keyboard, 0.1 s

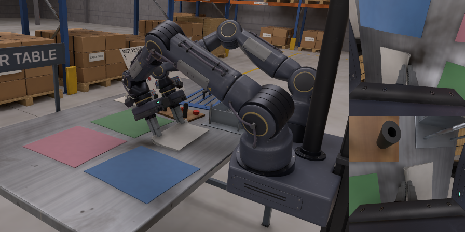R 49 463 1265, 42 87 -26, 74 -49 -46, 4. L -40 463 1120, 42 87 -26, -74 50 45, 4. Base. Camera 491, 2 33 94, 100 -5 0

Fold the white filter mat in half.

R> z20 L> z20
